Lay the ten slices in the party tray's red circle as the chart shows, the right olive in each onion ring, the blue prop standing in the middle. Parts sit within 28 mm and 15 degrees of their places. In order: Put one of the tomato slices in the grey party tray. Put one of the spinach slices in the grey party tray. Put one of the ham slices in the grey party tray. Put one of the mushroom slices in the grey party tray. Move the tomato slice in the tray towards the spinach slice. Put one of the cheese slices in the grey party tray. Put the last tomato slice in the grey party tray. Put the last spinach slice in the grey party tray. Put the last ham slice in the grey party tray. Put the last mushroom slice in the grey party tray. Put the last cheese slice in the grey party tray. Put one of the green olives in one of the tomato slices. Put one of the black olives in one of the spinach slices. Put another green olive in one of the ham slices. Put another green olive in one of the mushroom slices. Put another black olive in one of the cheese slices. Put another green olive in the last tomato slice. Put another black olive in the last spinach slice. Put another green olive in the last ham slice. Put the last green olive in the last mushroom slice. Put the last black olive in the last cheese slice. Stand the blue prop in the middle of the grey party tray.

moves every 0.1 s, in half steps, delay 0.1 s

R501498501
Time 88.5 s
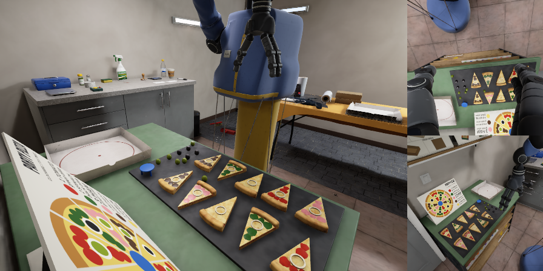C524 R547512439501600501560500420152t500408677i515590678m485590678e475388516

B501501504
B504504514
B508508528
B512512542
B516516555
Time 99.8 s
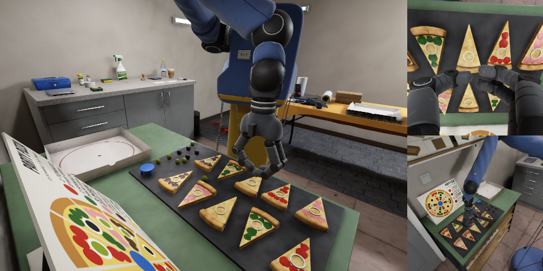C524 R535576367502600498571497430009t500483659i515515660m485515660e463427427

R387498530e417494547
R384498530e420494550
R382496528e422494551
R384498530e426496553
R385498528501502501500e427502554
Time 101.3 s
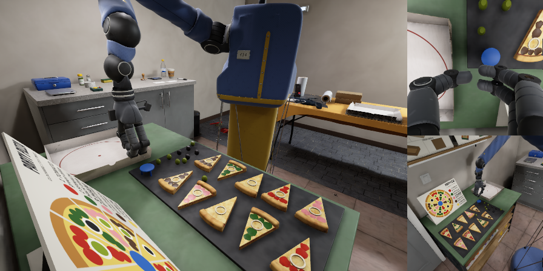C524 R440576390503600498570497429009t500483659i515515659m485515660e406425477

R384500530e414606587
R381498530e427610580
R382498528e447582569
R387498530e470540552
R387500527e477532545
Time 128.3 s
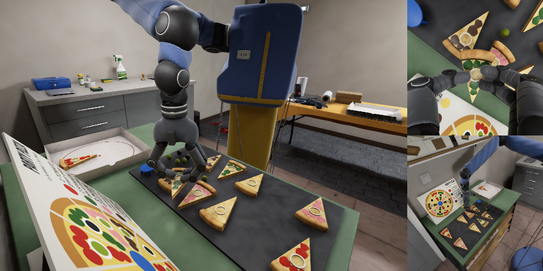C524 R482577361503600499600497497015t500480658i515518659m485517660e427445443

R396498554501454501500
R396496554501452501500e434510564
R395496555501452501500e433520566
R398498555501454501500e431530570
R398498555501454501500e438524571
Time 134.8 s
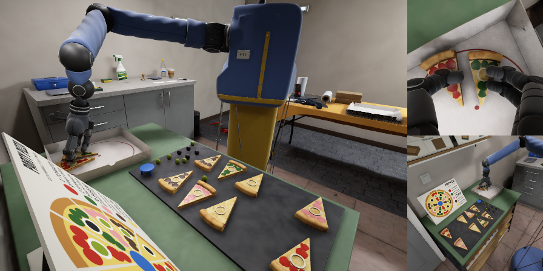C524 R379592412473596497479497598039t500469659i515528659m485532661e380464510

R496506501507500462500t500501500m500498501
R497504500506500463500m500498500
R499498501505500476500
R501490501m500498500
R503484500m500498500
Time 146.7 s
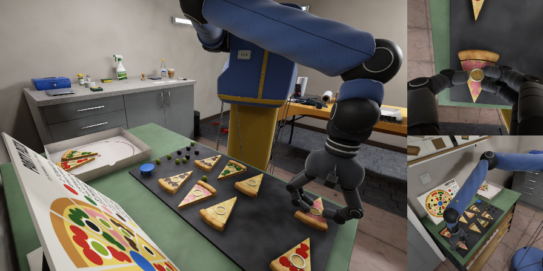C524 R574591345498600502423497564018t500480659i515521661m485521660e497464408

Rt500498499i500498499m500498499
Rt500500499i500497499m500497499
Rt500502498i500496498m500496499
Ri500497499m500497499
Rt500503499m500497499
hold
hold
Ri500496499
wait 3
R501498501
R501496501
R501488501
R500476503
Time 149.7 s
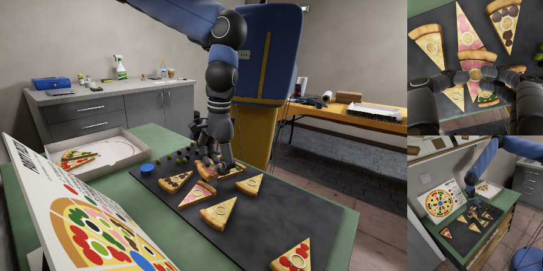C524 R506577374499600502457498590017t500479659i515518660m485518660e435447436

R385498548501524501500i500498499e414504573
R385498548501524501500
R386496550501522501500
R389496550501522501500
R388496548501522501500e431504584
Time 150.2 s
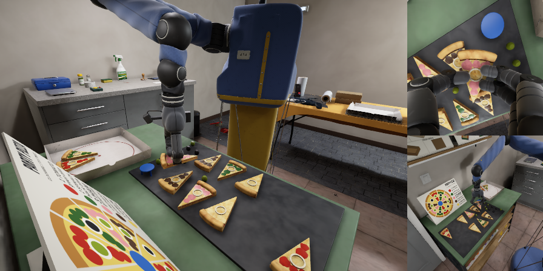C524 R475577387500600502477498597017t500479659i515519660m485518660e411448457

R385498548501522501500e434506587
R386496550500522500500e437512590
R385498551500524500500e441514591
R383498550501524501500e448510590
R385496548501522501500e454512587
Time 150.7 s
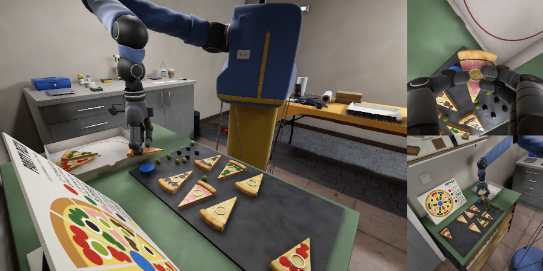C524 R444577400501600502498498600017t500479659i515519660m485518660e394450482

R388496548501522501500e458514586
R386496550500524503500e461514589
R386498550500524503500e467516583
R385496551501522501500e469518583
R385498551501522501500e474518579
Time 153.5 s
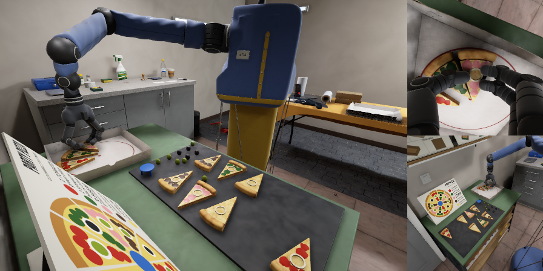C524 R380591429502600502546497589017t500479659i515519661m485518660e376465528

R503508503
hold
hold
R503498500508502514500t500503499m500497499e507488462
R506496500515502530500t500501500i500499500m500499500
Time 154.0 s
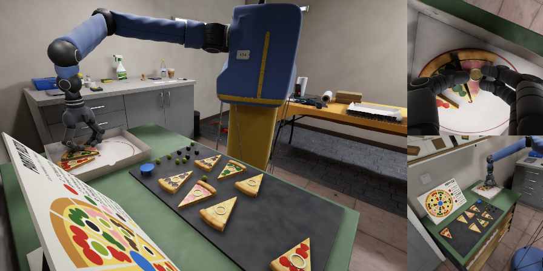C524 R379592429500600503546497589017t500479659i515519661m485518660e376466528

R510494496518500536500t500499500i500501500m500501500
R509494497515500533500t500498500i500503500m500503501
R504498501504500510500t500496500i500504500m500504501
R500502506492500483500t500495500i500505500m500506501
R494504508485500467500i500505500m500507501
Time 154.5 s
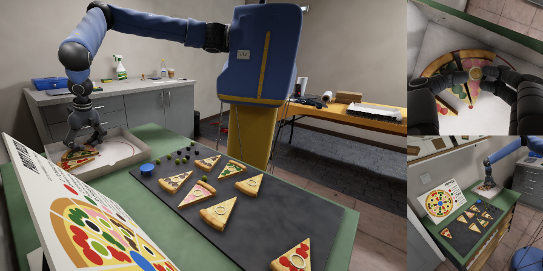C524 R380592429483598512547497588022t500476659i515521661m485519659e379461514

R494502506483500466500m500508502e484522569
R499500501488500479500i500501499
Rm500505501
Rm500503501
Rm500502501
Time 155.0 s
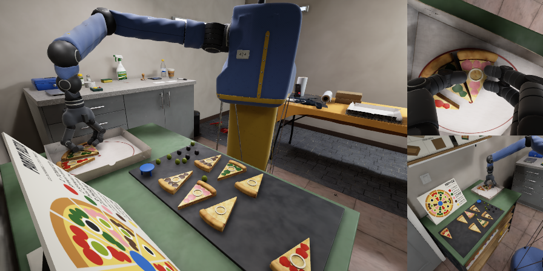C524 R380593429501600502546497589029t500474658i515524660m485527660e376465527

R503496503m500501501
R503488503m500500501
R504474501
R513454499m500498500
R530442496500498500500
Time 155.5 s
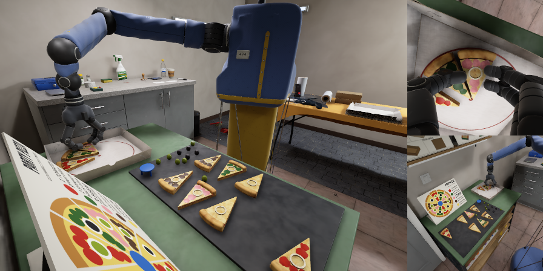C524 R380588429501600502546498589030t500473659i515524660m485527661e376464529

R562448489500492500500m500498499
R594460484503486500500t500501500e509476466
R612478480503476500500e510480453
R619490476500468500500e512488446
R620498477501464499500e513492439
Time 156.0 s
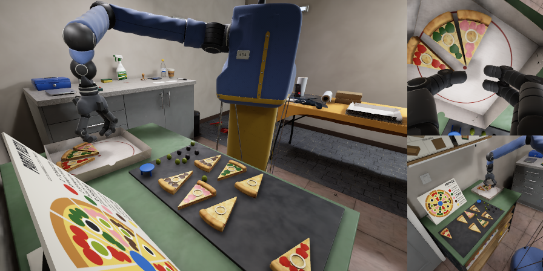C524 R400580425501600502534498594029t500474659i515524660m485525660e378459524

R620496477501466499500e516486437
R623496477501466499500e519490431
R623496480500464500500e523492427
R622498479499464499500e526490427
R619498479500466497500e531490423
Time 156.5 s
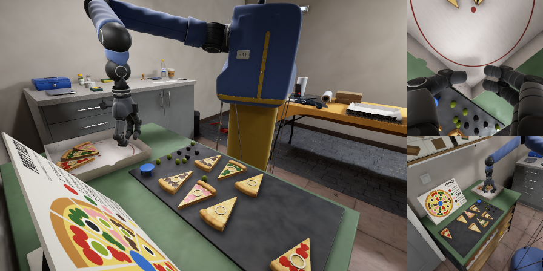C524 R432580419499600503502497600028t500474659i515524660m485525660e383455506

R620498477500466497500e535492418
R620498477501464499500e539494414
R619496479500466500500e543494416
R622496479499466499500e550492414
R622498479500464497500
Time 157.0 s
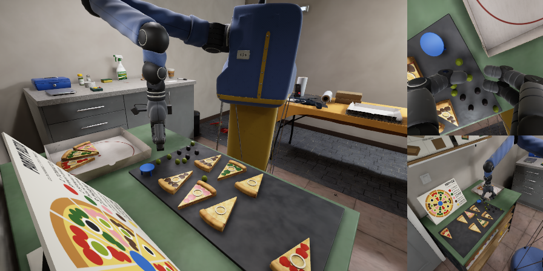C524 R463580412498600503471497596028t500474659i515524660m485525660e393451482

R622498479501464499500
R618498480500466500500e562500414
R618498480499466499500e566496419
R606504483499466499500e563502427
R594510484500466500500e559508434
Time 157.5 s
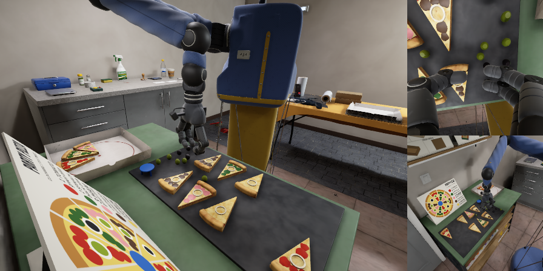C524 R494580406498600502442497581028t500474659i515524660m485525660e410449458

R567516488500472500500e543514452
R544520493499480499500e527514471
R521514499499490499500
hold
hold
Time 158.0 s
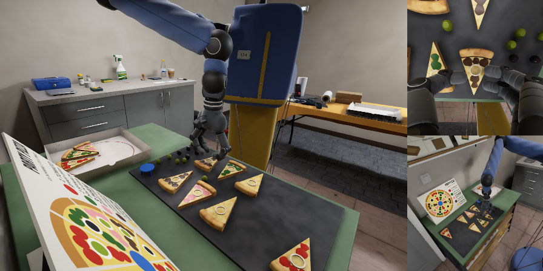C524 R506584403498600502427497569028t500474659i515524660m485525660e422451445

hold
R503506500
R504516501
R504522501500498500500
R503522503
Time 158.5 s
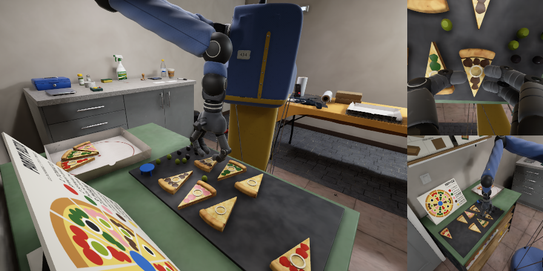C524 R507587403498600502427497569028t500474659i515524660m485525660e422452445

R501520501
R501518501
R503510500
hold
hold
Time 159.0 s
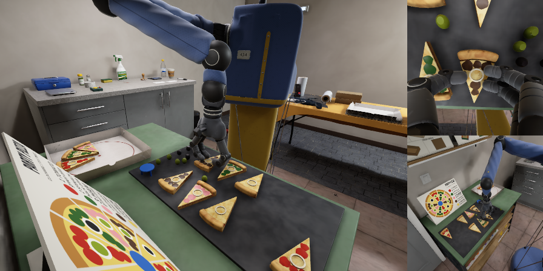C524 R507591403498600502427498568028t500475658i515524660m485525660e422456444

Rt500499500
Rt500503500i500496500m500496500
Rt500509500i500495500m500490500
Rt500504500m500494500
Rt500503500i500500501m500499500
Rt500497500i500499500m500499500
Rt500500499i500498499m500498499
Rt500501499i500497499m500496499
hold
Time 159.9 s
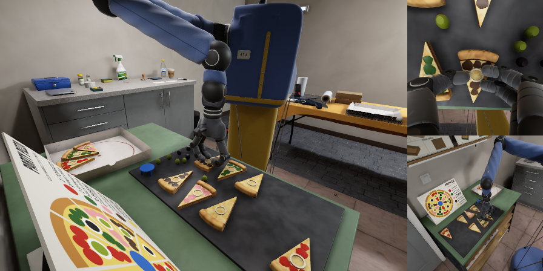C524 R507591403498600502427498568018t500479657i515520660m485519660e422456444

Rt500503499i500497499m500496499
hold
Ri500497499
hold
hold
Rt500504499i500497499
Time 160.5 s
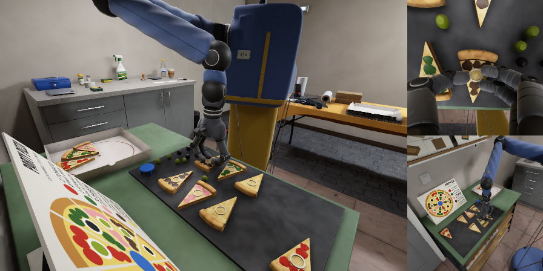C524 R507591403498600502427498568017t500479658i515519660m485518660e422456444

Rt500502499i500498499m500498499
hold
hold
R503496503t500502500i500497499
R503492503
R503486500
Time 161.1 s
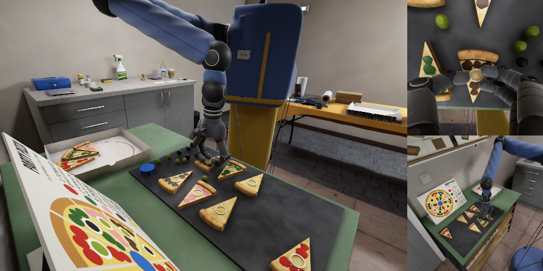C524 R507591404498600502427498568017t500479658i515519660m485518660e422456444

R501476501
R497458503
R486444505
R456442512500510500500e464464546
R425454523500522500500e440474570
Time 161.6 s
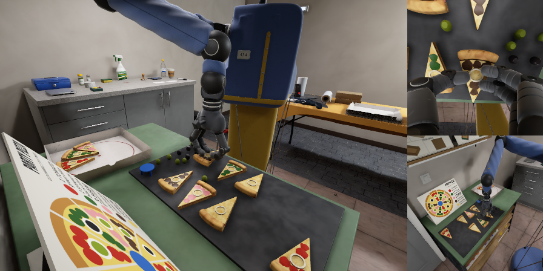C524 R505583404498600501427498568017t500479658i515519660m485518660e420451447

R399470529501536499500t500503498m500497499e421494588
R394488531501546499500e423508590
R388494531501552501500m500498499e425512593
R391498531501552501500m500497499e431516593
R391498531501552501500t500504498e435514597
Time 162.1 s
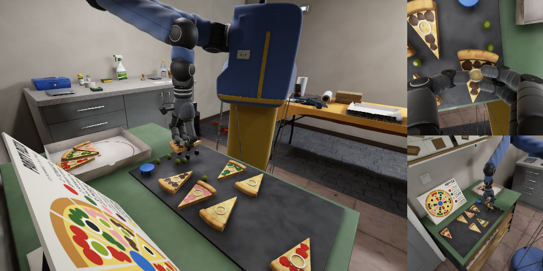C524 R480577411500600502454498589017t500479658i515519660m485518660e402448469

R389496530500554500500i500496499e441514600
R388496531499554501500
R389496533500552503500
R392498533501550501500
R388498531501552501500e462520593
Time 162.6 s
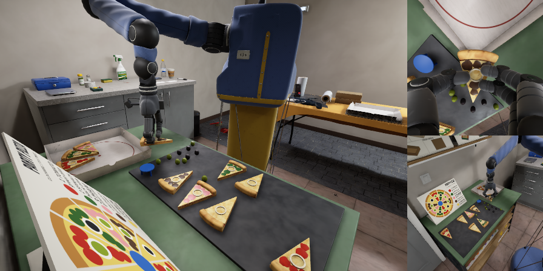C524 R450577420501600502501498600017t500479658i515519660m485518660e386452496

R388498531501552501500e468516590
R391496531500552503500e474518585
R389496533500552503500t500503498i500497499m500498499e476522585
R391496531499552501500t500504498e481522580
R389498533500552500500m500497499e485522573
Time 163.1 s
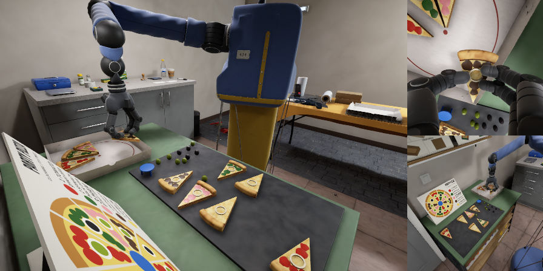C524 R420577428502600502547497588017t500479658i515519660m485518660e378457521

R394502531501552501500e488522562
R404512527500552503500i500496498e491524551
R421522522500550503500e493524538
R446530516500542503500e496520521
R472532508500530503500
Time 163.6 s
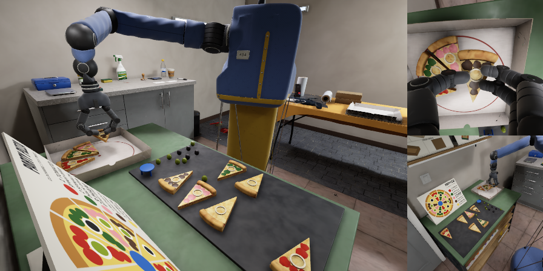C524 R391581436503600501585497553017t500479658i515519660m485518660e375464538

R490520504
R499504501499504501500i500497499
R504496501t500503498m500498499
hold
hold
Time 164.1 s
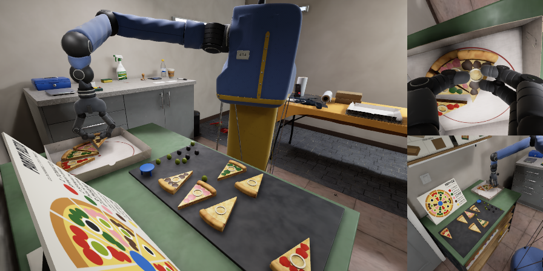C524 R388585437503600501590497544017t500479658i515519660m485518660e375465539

hold
R503506500
R504516501
R503522503500498500500
R503522503500496500500
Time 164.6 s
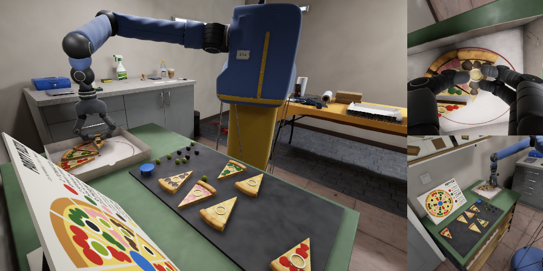C524 R389587437502600501590497544017t500479658i515519660m485518660e375466538

R504520501500496500500
R504516501
R501508501
R501500501
hold
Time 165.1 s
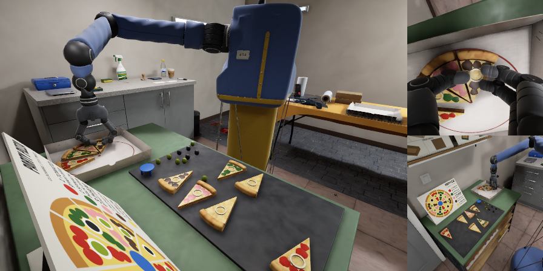C524 R389593437503600501589497546017t500479658i515519660m485518660e375468537

Ri500498499
R503498500501500501500m500499499
R504496499514500509500t500501500i500499500m500499500
R506494497528500514500t500499500i500501500m500501500
R506494494535500519500t500497500i500502500m500502501
R504496496532500519500t500496500i500504499m500504501e530476376
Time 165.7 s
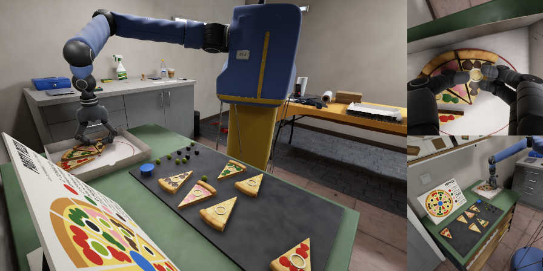C524 R389592437498599510589497546017t500479658i515519661m485518659e376465527

R501498501510500507500t500495500i500505499m500506502
R500500506483500491500i500505499m500507501
R498502513469500483500t500498500i500503500m500507501
R498500510466500483500m500506501
R501498501477500488500t500500501
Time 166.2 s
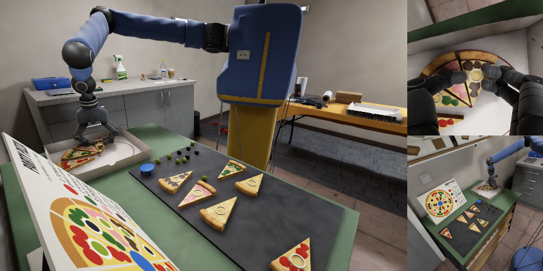C524 R389592438498599511589497546028t500474658i515525660m485524659e376465527

R503498500t500500501m500501500
Rm500499500
R503498500m500498500
hold
R501496504
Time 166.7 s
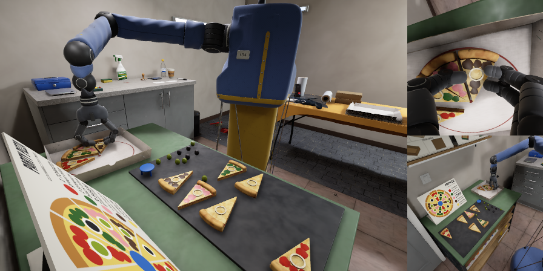C524 R389592437502600501589497546029t500474658i515525660m485526660e375468536

R503486503
R503474500t500499501
R502456490
R500448480500502500500
R498452466500514500500t500500499e505480473
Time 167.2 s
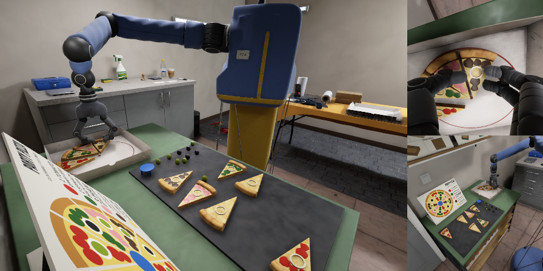C524 R389588437503600501589497546029t500474659i515525660m485525660e375466537

R495466452500530500500e506482458
R495478441500550500500e508490445
R495486438500566500500e508498445
R494490439500570500500e509502444
R494494439500572500500e509506446
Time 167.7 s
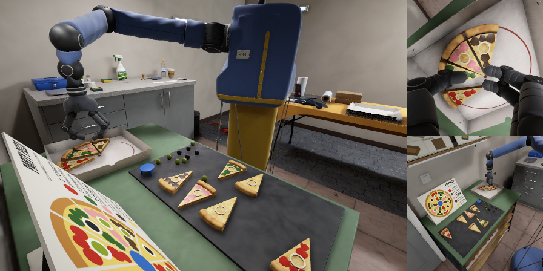C524 R387580423503600500599497513029t500474658i515525660m485525660e377462527

R494498439499574501500e511510442
R495500441499572501500e511514445
R495504441499572501500e512512446
R494512442497570500500
R495522455497558500500
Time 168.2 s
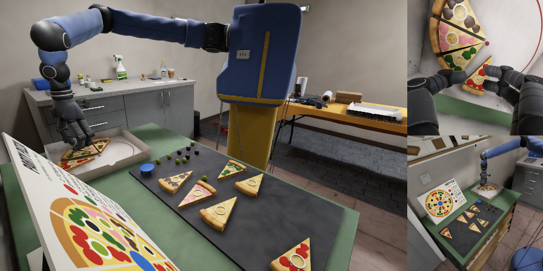C524 R384581407502600499586497449029t500474658i515525660m485525660e379464512

R499526470499540501500
R502516487499522501500
hold
R503496503
hold
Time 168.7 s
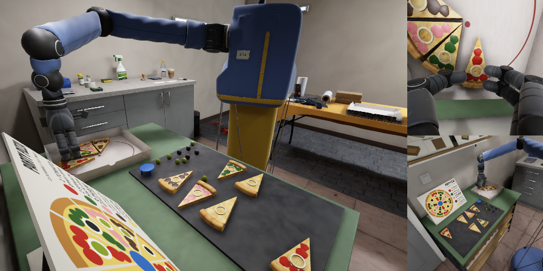C524 R383586400502600498565497424029t500474658i515525660m485525660e381468506

R503498500
R501506499
R501516499
R501522499
R503522500
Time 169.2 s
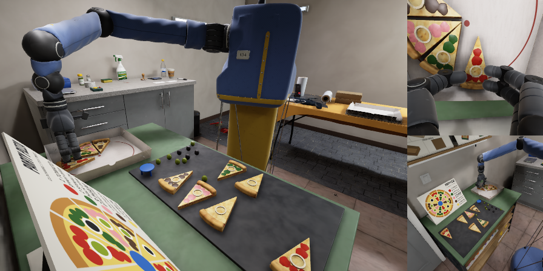C524 R383588399502600498565497424029t500474658i515525660m485525660e381469505

R503518500500498500500
R503516500
hold
R501502501t500500501
Re501498496
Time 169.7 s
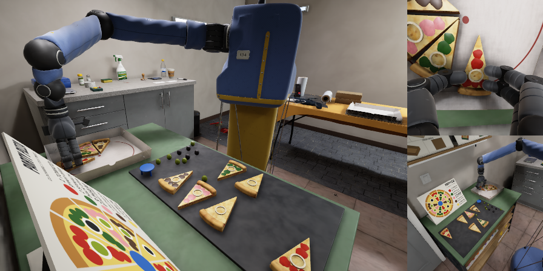C524 R383593399502600498566497425029t500474658i515525660m485525660e381471503

hold
hold
Rt500503501i500496500m500496500
Ri500497500m500497500
R504498501t500501500i500499500m500499500
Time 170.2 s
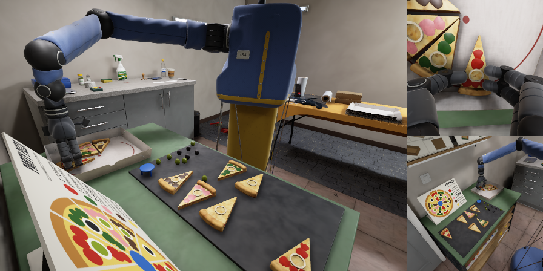C524 R383593399502600498566497425027t500475658i515524660m485524660e381470503

Rt500503499i500498499m500498499
Ri500498499m500497499
Rt500503499
Ri500498499
Rt500502500i500498500m500497499
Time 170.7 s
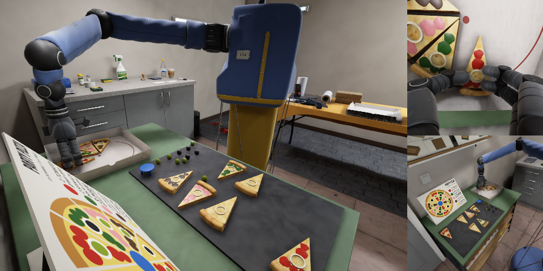C524 R383593399502600498566497425020t500479657i515521659m485521659e381470503

Rt500500501m500499500
Rt500501500m500498499
hold
hold
Rt500502499i500497499m500497499
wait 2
Rt500503500
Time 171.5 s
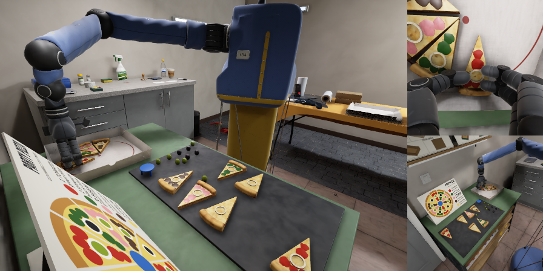C524 R383593399502600498566497425018t500480657i515520659m485520659e381470503

hold
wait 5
R501494501
R501492501t500501500m500498500
R503486500
R503478503500496500500
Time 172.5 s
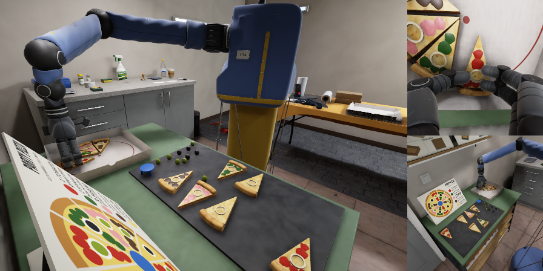C524 R383593399502600498566497425017t500480658i515520659m485520660e381470503

R503466511500494500500t500502499
R501462521500494500500
R501472530500494500500
R500488531500494500500
R501496521
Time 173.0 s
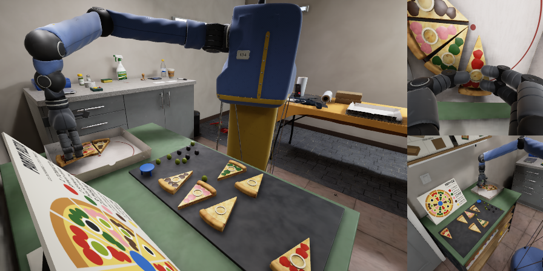C524 R383587403502600498569497428017t500480658i515520659m485519660e380468508

hold
hold
hold
hold
hold
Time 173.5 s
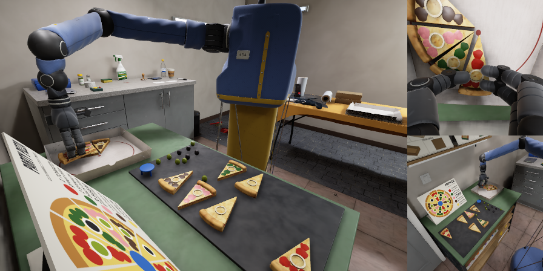C524 R383586405502600498570497429017t500480658i515520659m485519660e379468511

hold
R501496501
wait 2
R503514500
R501530499
R501532499
R503522500499502501500
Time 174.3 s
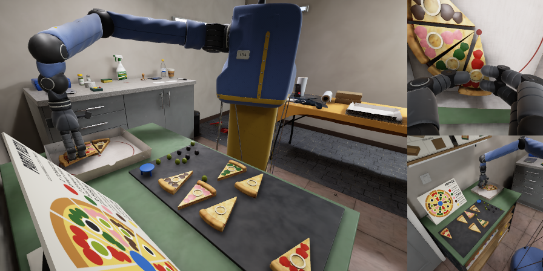C524 R383590405502600498570497429017t500480658i515520659m485519660e379469510

R503508500
R503500503
hold
hold
Ri500498499
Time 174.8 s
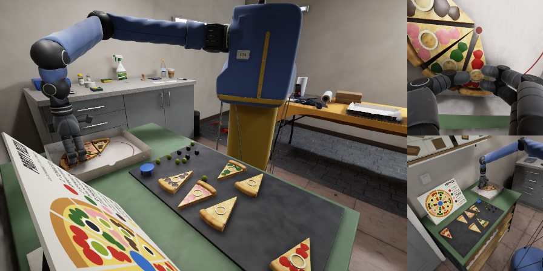C524 R382593405502600498570497428017t500480658i515520659m485520660e379471509

Rt500501500i500499500m500499500
Rt500499500i500501500m500501500
Rt500497500i500502500m500502500
Rt500496500i500504500m500504500
Rt500496500m500505500
Rt500496500
Rm500504500
Rt500497501i500501500m500503501
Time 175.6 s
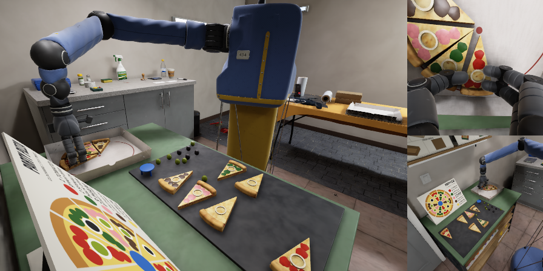C524 R382593405502600498570497428025t500476657i515523659m485523660e379471509

hold
hold
Rt500499501
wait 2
R501492501t500495501i500505501m500507501
R501486501t500494502i500506501e503494492
